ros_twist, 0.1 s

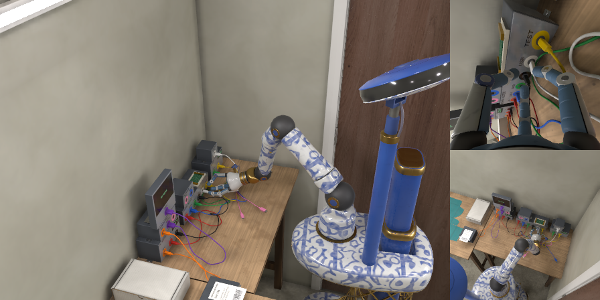R 618 -192 894, 93 11 -36, -38 26 -89, 31, tips 0 -20 147, 22 11 147, -23 12 147. Base. Camera 140 1453 2189, 20 -82 -54, -98 -21 -4

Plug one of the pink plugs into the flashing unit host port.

twist: {linear: {x: -0.050, y: 0.008, z: 0.115}, angular: {x: 0.00, y: 0.00, z: 0.03}}
gripper: {position: 0.024}
thumb: {thumb_x: 0.000, thumb_y: 0.000, thumb_z: 0.000}
index: {index_x: -0.011, index_y: -0.002, index_z: -0.010}
middle: {middle_x: 0.000, middle_y: 0.000, middle_z: 0.000}
cmd_vel: {linear: {x: 0.000, y: 0.000}, angular: {z: 0.00}}
